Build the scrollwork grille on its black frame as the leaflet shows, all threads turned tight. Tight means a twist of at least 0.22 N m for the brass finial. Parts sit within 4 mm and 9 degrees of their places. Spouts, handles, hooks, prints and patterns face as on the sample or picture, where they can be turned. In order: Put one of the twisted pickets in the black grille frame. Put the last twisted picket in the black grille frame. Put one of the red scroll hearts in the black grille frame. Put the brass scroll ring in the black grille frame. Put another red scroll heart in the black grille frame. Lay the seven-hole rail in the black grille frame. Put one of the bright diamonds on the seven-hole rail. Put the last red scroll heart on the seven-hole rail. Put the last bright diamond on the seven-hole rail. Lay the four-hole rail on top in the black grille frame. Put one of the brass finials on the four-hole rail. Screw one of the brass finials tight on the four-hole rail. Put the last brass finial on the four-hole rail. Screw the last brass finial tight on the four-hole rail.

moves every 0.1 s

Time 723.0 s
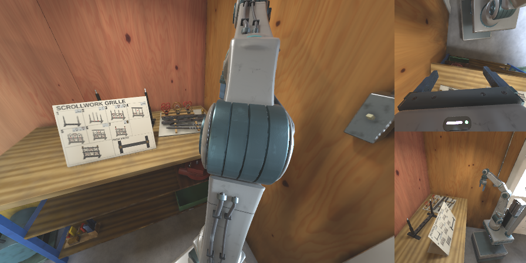C533 R529537355500600500418500443110e510523282

hold
R500499500
R500496500e500496500
R500491500e500491500
R500486500e500485499
R500482500e500481499
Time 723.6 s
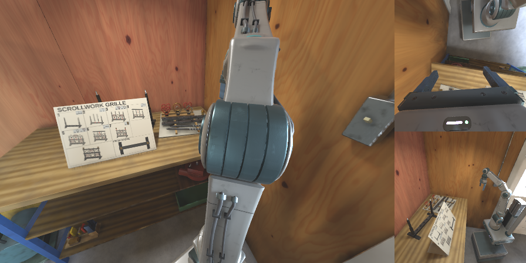C533 R529537355500600500418500443110e510523282

R500478500e500478500
R500475500e499477502
R500471500e497478505
R500474500e498478504
R500477500e499478501
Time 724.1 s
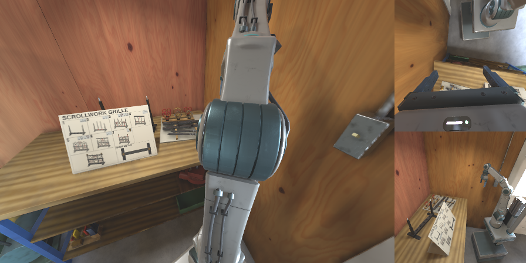C533 R529535355500600500418500443110e509523283

R500479500e500478499
R500478500e500478500
R500479500e500478500
R500478500e500478501
R500478500e500478500
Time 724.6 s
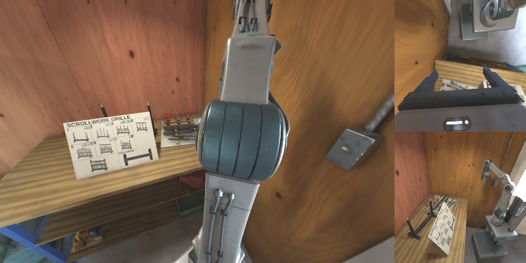C533 R529535355500600500418500443110e509523283

R500479500e500478499
R500480500e501478499
R500478500e500478501
R500477500e500478501
R500478500e500478500
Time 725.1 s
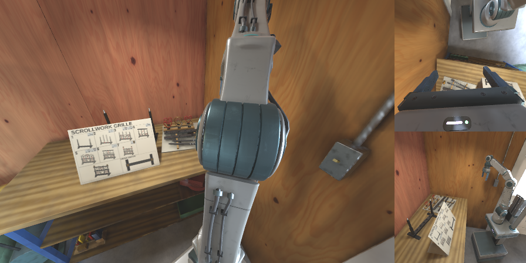C533 R529535355500600500418500443110e509523283

R500479500e501478499
R500478500e500478500
R500478500e500478500
R500478500e500478500
R500478500e500478500
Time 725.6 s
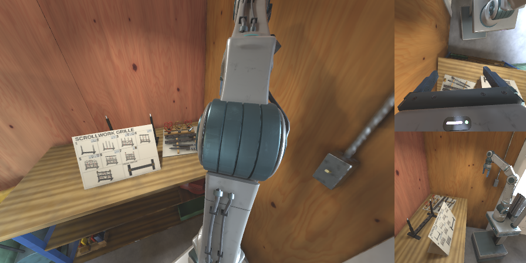C533 R529535355500600500418500443110e509523283

R500478500e500478500
R500478500e500478500
R500479500e500478499
R500479500e500478500
R500479500e500478500
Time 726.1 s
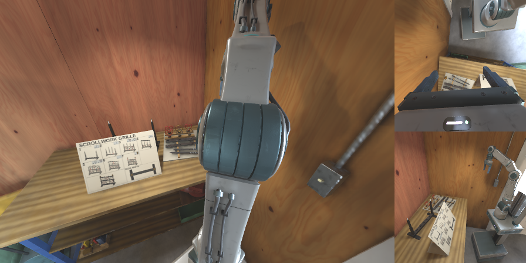C533 R529535355500600500418500443110e509523283

R500479500e500478500
R500478500e500478500
R500479500e501478499
R500482500e502477497
R500486500e503480495
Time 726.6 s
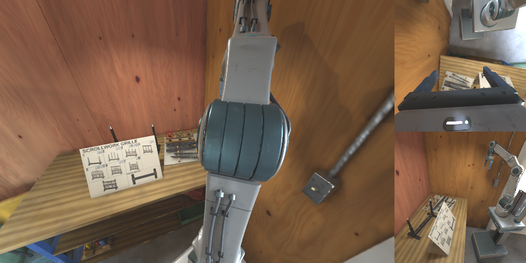C533 R529536355500600500418500443110e509523282

R501491500e502487497
Re501495499
hold
R499499500
hold
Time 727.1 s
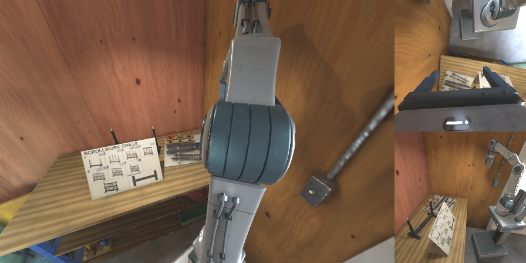C533 R529537355500600500418500443110e510523281

R500499500
hold
B500500502
B500500509
B500500520
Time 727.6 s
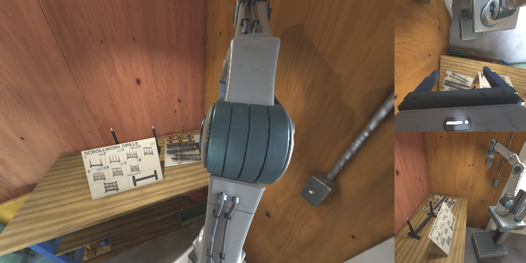C533 R529537355500600500418500443110e510523282

B500500533
R499500500 B500500544
B500500554
B500500563
B500500570
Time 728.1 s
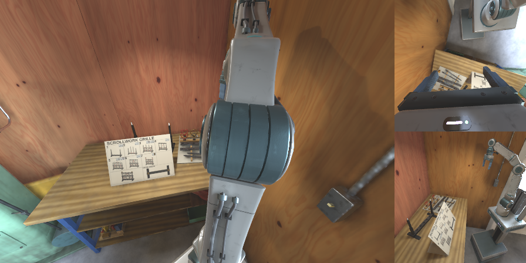C533 R529537355500600500418500443110e510523282

R499499500 B500500576
B500500581
B500500586
B500500588
B500500588
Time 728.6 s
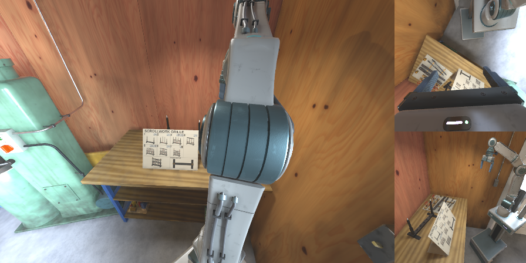C533 R529537355500600500418500443110e510523282

R500500500 B500500586
B500500583
B500500579
B500500572
B500500565
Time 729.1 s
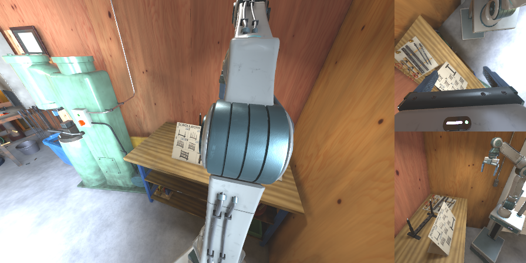C533 R528537355500600500418500443110e510523282

B500500555
R501500500 B500500546
B500500534
B500500523
B500500511
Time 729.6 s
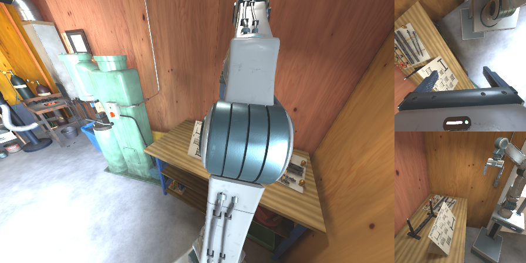C533 R529537355500600500418500443110e510523282

R501500500 B502500501
B506500490
B511500480
B517499469
R500500501 B523499460
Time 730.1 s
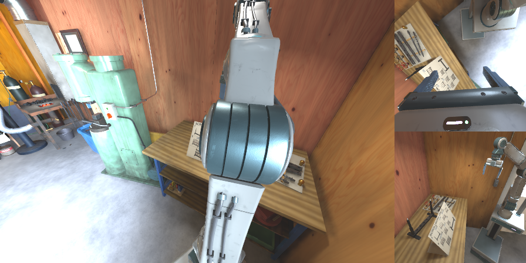C533 R529537355500600500418500443110e510523282

B529499452
R500500501 B533498446
B537498438
R501500500 B541497430
B545497426
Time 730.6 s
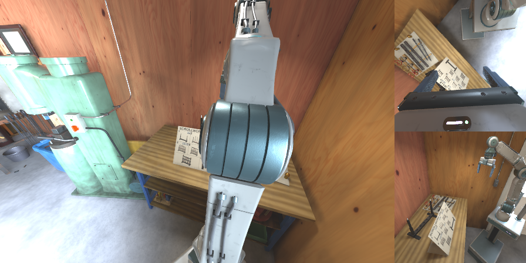C533 R529537355500600500418500443110e510523282

B548496420
B550496418
B552496414
B553496414
B553495412
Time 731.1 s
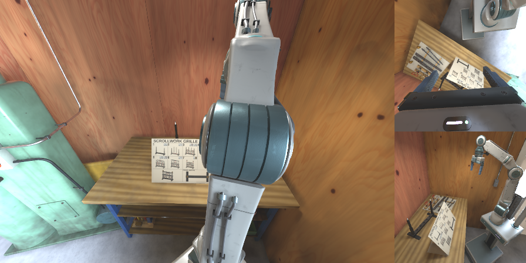C533 R529537355500600500418500443110e510523282

B553495411
B552495413
R501500500 B551496417
B549496420
B546496424
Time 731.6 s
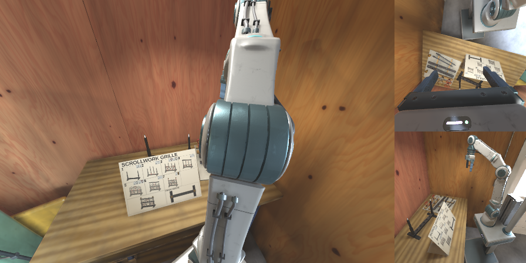C533 R529537355500600500418500443110e509523284

B543496428
B539497436
B536497444
B531498452
B526498458
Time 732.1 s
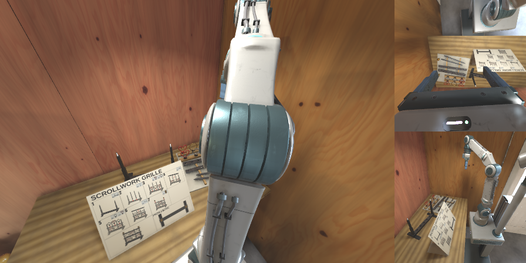C533 R529537355500600500418500443110e509523283

R500500500 B520499468
B514499475
B509499485
R499500499
hold
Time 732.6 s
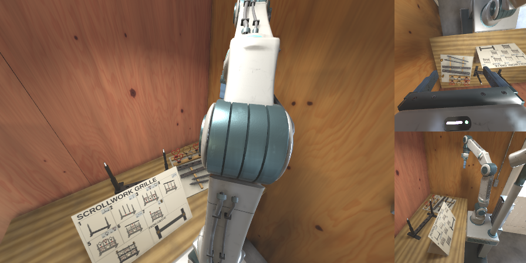C533 R529537355500600500418500443110e510523281

hold
hold
hold
hold
hold
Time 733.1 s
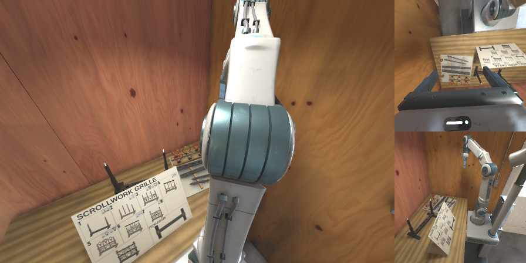C533 R529537355500600500418500443110e510523281

hold
hold
B500500500
R500502501499500499500
R499505504498500497500
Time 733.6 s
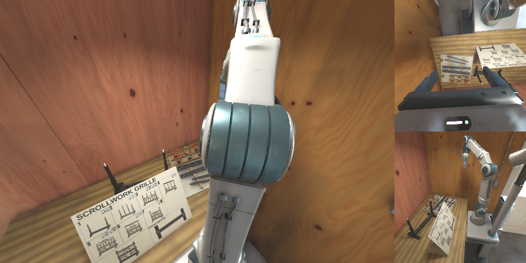C533 R529537355500600500418500443110e510523282

R498511508496501494500
R497517512494501490500
R497523516492501487500
R497529520491501484500e485503520
R499535523489501481500e485505524
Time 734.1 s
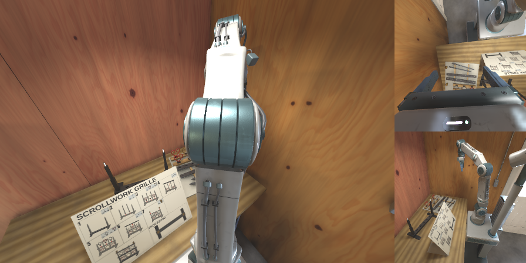C533 R528546361518598489418509444110e504524289

R503540525487500479500e485507529
R505545528486497477500e483509534
R507551530485495476500e485512538
R509556531484492476500e487515541
R512561532483490476500e491518545
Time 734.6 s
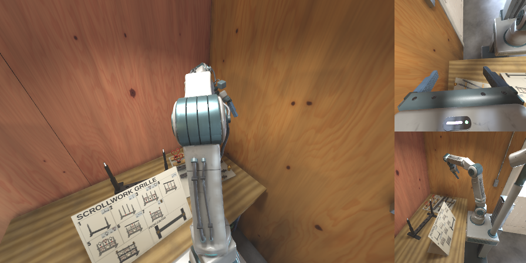C533 R530570375555578469428525436110e496529306

R513565533483486478500e496521546
R513570532483483480500e502524547
R512573531483481484500e507526546
R509577529484478488500e511528545
R505580527485476492500e516529542
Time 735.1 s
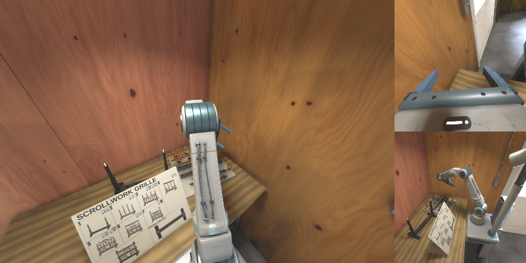C533 R536605392584545471459521411110e498542329

R500581523486475496500e520530538
R495580520488475501500e523530534
R489577516490476505500e526530529
R484571511492478508500e527528525
R480564507494479509500e527526521
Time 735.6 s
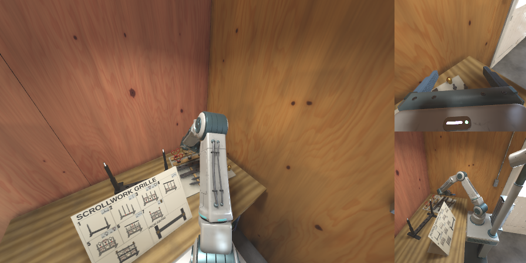C533 R533644401590543500499502400110e509557346

R477556505495481511500e526524517
R476548503496484511500e524522513
R477538501498487511500e521518510
R480529500499490509500e517514507
R484520500500492508500e514511505
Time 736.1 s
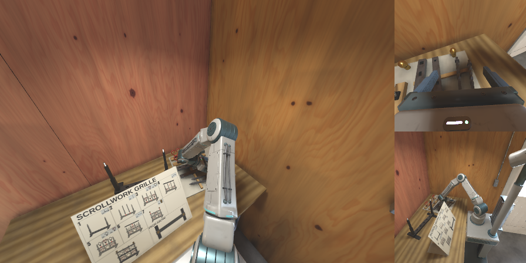C533 R522667403579558520525499403110e520567353

R489513500500495505500e510508503
R495506500500497503500
hold
R500500500
hold
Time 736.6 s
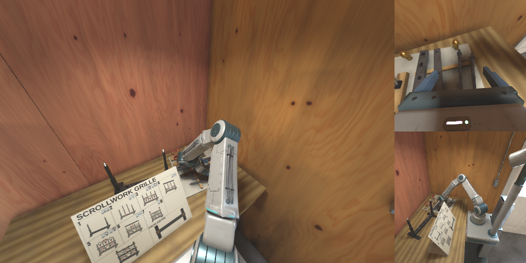C533 R519670403575562524530500405110e523569354

hold
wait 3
R500500500500500500460
R500500500500500500460
R500500500500500500460
R500500500500500500460
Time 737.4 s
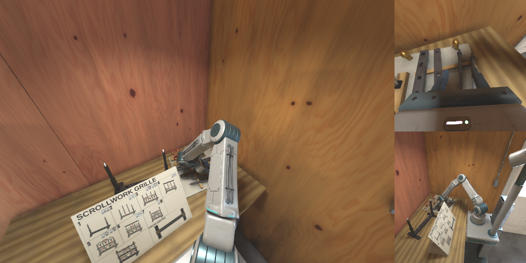C533 R519670403575562524530500405055e523569354

R500500500500500500469
hold
R500503500
R500507500
R501513500
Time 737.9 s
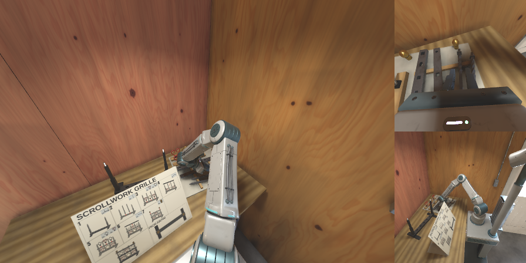C533 R519671403575562524530500405024e523570354

R501517501
R501520501
R501521501500501500500
R501521501e500518509
R501521501e500518509
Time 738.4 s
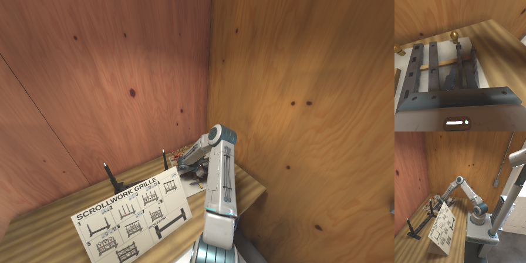C533 R520681404575562523529500404024e522577358

R501519501e500515507
R501516501e498513506
R500511500e499510504
hold
R500501500
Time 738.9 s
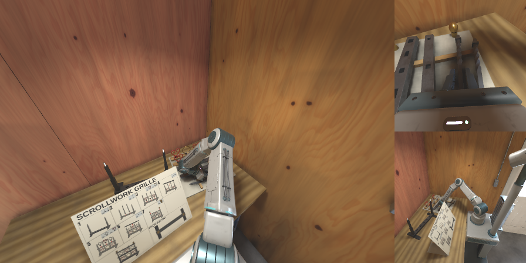C533 R520688404575562523529500404024e521583361

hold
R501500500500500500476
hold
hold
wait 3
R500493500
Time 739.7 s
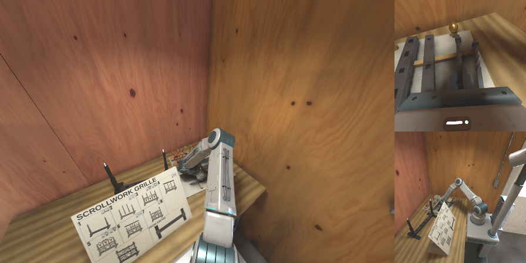C533 R520688404575562523529500404010e521583361

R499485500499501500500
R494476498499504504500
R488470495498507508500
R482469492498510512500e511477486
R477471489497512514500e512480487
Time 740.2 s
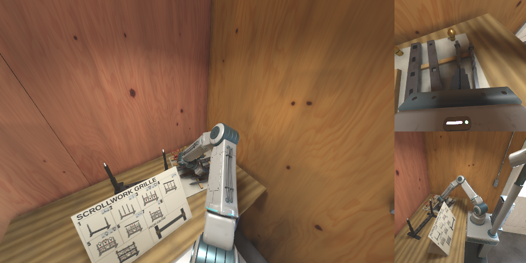C533 R516677403571569516521500402000e524574356

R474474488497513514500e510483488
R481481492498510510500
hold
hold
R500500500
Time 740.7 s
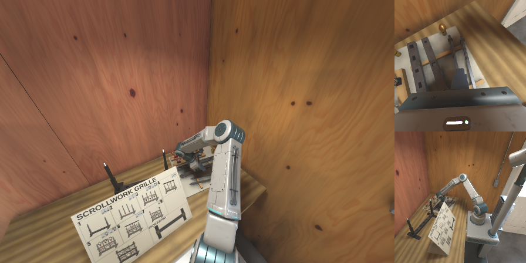C533 R509669399561579505508500400000e526569353

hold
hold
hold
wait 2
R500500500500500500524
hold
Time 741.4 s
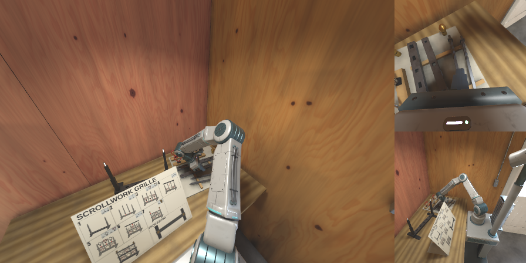C533 R509669399562579505508500400000e526569353

hold
hold
R501501501
R504503502501498498500
R508507503501496495500
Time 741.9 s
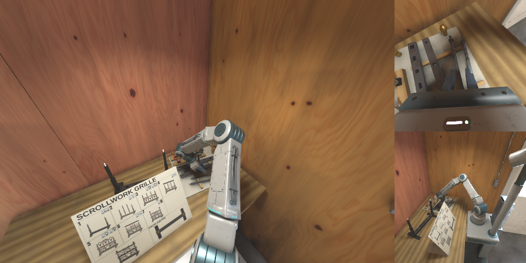C533 R510670400563578507510500400024e526569353

R513513505502493491500
R517518508502491488500
R519522509502490486500
R518524508502491488500e491521513
R512526505502493492500e495523512
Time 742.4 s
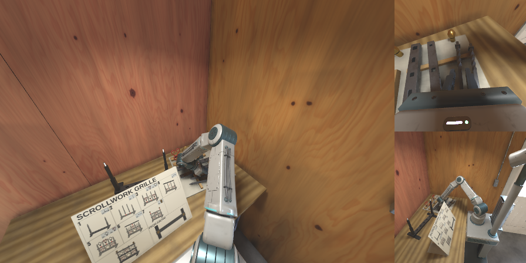C533 R518680403575564518524500403024e522576358

R506526503501496496500
R501522501
R500515500
hold
hold
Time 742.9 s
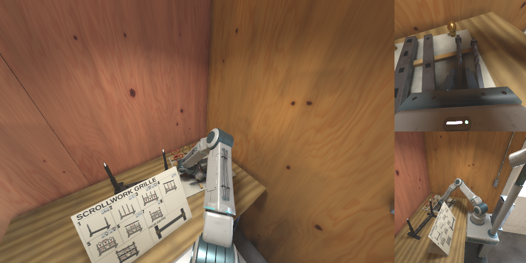C533 R519688404576562521526500403024e520583361

R500500500500500500476
hold
hold
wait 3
R500493500
R499486499500501501500
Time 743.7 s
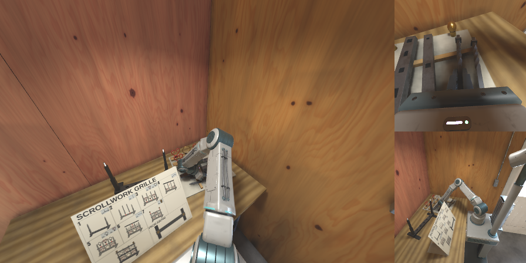C533 R519687404576562520526500403010e520583361

R496475497499504504500
R492469494499507507500e511477488
R486467492498510511500
R482470489498513513500
R478471488498514514500
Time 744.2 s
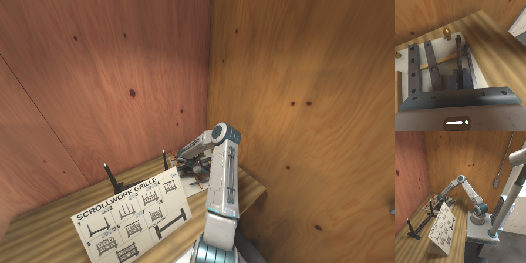C533 R514674400568573509513500401010e524572355

R476472487499514514500
R474473487500514514500e510484486
R473474487500514514500e510486487
R471475488501514514500e509487488
R470475488502515514500
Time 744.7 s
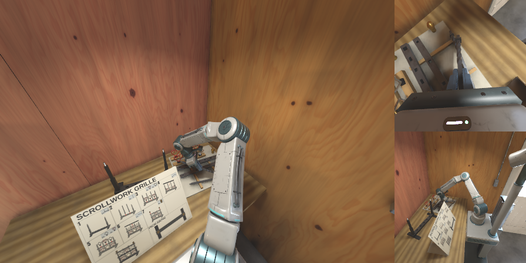C533 R501661394548587495489501401010e529563348

R468476488502515514500
R466476489503515514500
R465476490503514513500
R464477490504514513500e502488489
R462478491505515513500e502489490
